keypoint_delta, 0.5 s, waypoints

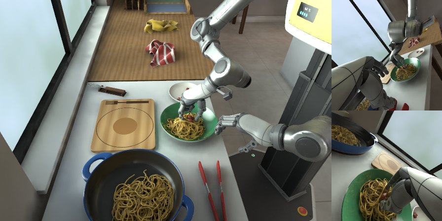R 106 636 696, 0 100 0, -100 0 2, 22, tips 14 26 134, 16 81 136, 7 47 80, -11 43 71. L 214 548 511, -32 90 28, 68 43 -60, 69, tips 12 -8 134, 25 -94 135, 6 -94 135, -12 -94 131. Base. Camera 705, 1 65 76, 100 -2 0

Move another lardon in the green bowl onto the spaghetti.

R488470545495501503504501499t500500500i500495499m500500499r500500500 L501500500499500499499500499t500500500i500499500m500500500r500500500 B500500500
